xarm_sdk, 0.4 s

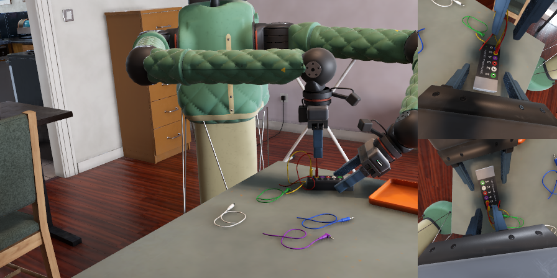R 833 293 91, 0 1 -100, 99 -13 0, 24. L 851 343 20, -10 -78 -62, -99 13 0, 76. Camera 1970 143 479, -95 -10 -29, -8 99 -7
right.set_servo_cartesian([833.0, 292.6, 91.4, -180.0, -0.3, 82.5])
right.set_gripper_position(183)
left.set_servo_cartesian([850.9, 343.2, 19.6, 179.8, -51.6, -97.4])
left.set_gripper_position(587)

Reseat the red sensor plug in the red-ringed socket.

right.set_servo_cartesian([832.6, 293.3, 91.4, -180.0, -0.3, 82.4])
left.set_servo_cartesian([851.0, 343.3, 19.6, 180.2, -52.1, -97.8])
left.set_gripper_position(278)
